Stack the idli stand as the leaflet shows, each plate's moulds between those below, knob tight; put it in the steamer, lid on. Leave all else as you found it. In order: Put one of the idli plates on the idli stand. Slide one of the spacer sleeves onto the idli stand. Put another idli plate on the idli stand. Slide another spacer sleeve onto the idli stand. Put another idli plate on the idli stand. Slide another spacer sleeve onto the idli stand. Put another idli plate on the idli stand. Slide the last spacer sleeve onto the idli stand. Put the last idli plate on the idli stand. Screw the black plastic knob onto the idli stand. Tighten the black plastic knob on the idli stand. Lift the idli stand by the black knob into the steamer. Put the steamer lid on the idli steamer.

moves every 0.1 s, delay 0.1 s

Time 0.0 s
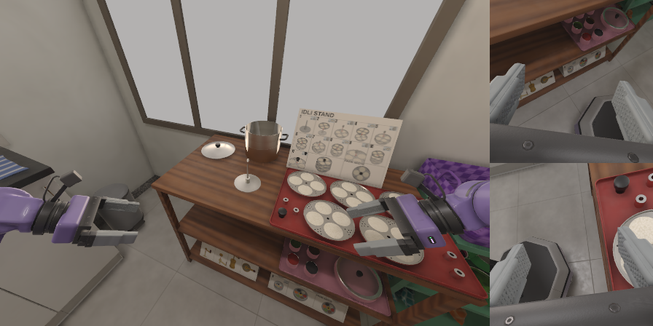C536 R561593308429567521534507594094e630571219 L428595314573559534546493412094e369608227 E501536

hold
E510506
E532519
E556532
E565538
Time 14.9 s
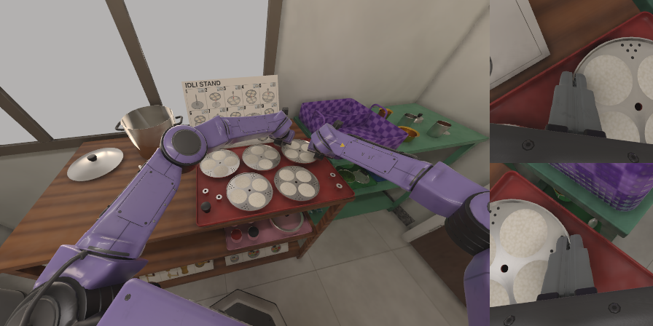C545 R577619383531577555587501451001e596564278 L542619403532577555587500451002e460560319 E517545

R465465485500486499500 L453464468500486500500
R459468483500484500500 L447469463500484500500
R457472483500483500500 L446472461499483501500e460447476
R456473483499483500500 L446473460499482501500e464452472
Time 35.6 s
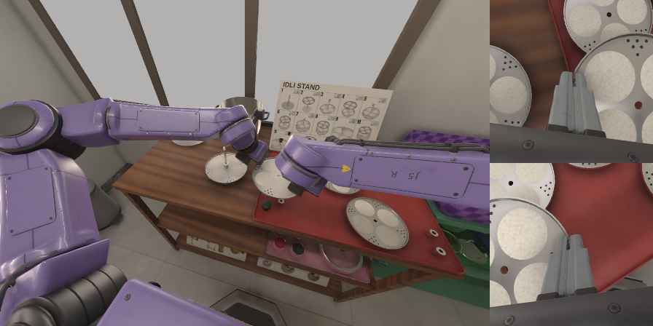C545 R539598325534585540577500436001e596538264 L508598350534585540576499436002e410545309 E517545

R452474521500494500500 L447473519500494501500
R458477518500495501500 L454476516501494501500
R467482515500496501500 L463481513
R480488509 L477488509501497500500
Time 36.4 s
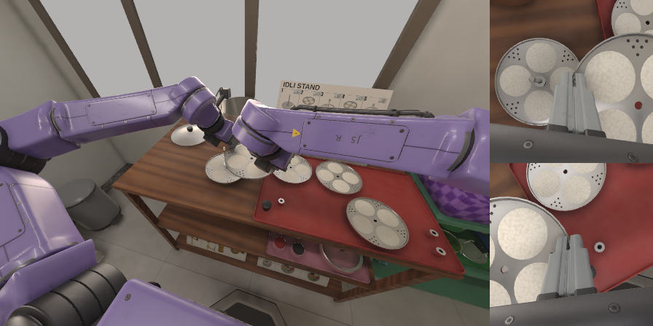C545 R521588333530585542581500441001e578534271 L488588357531585542581500441002e394549300 E517545

hold
R495499504 L494499506
R485500512 L484499515
R473500522 L473500525
R462501531500501500500 L462500535500500500500
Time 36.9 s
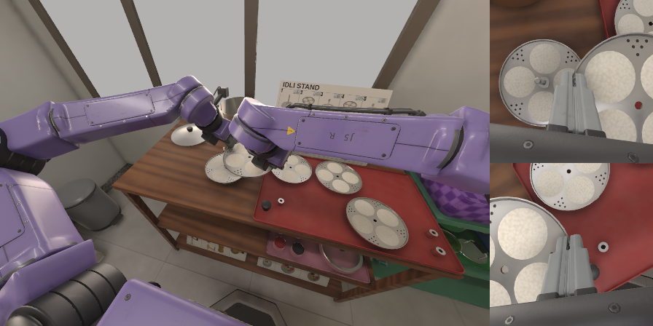C545 R518588336530585542581500441001e576535273 L485588359531585542581500441002e393549300 E517545

R457501536 L457501540
R454501538500501500500 L455501542501501500500
R459503535 L459502538
R466505528 L466504532
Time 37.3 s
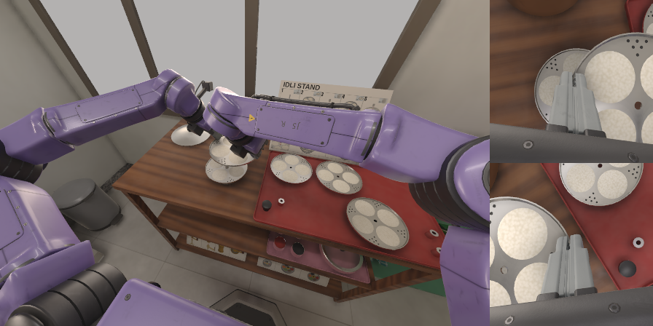C545 R505589347531586541580500440001e561538278 L472589371532585541580499440002e390554298 E517545

R476509519 L476508522
R487512510 L486512513
R495514504 L494514506
R499514501 L498514503
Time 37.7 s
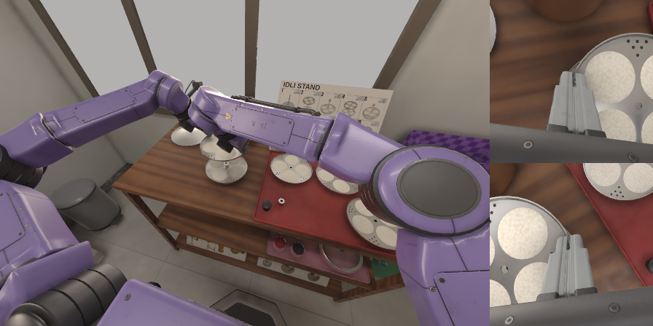C545 R497592353531586541580500440001e548544280 L465592378532585541579499439002e388557297 E517545

R500511499 L499511501
hold
R501503498
hold
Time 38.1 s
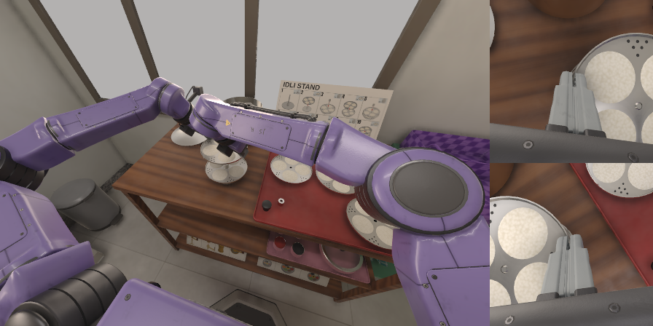C545 R496596354531585542580501440001e548546281 L464595378532585542580500439002e387558297 E517545

hold
hold
R501510499 L500510501
R501521499 L500521501
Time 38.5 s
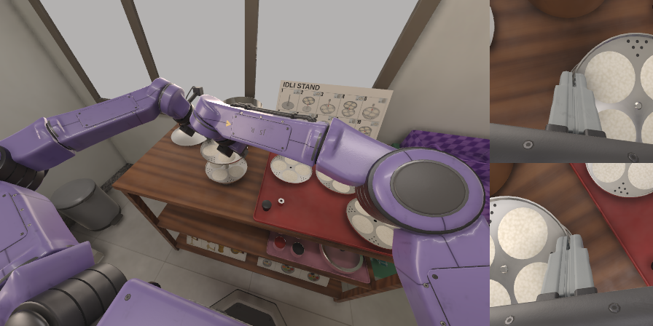C545 R497596354531585542580501440001e548546282 L465596378532585542580500439002e387558297 E517545

R501533499 L500533501
R501539499 L500539501
R500538499500500499500 L499538501
R501534498 L499534500
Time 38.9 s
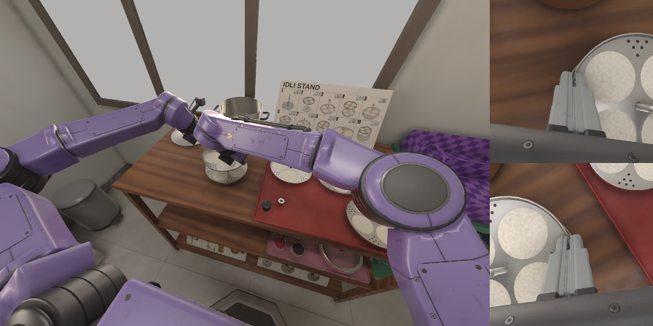C545 R497606354531586542580501440001e549549283 L465606378532585542580500439002e386561297 E517545

R501525498 L500525501
R501518498500500499512 L500517500500500501512
L500509501
hold
